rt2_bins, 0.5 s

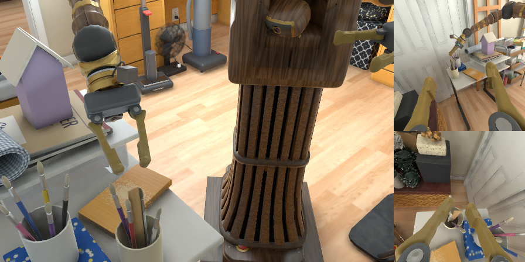R 649 -317 954, 67 38 -64, 49 -87 -1, 27. L 376 86 1043, 41 -91 -7, -91 -41 8, 100. Camera 1108 -174 1348, -81 -7 -58, -8 100 0

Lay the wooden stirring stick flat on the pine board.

0 128 127 127 128 128 128 187 128 128 128 128 128 128 0
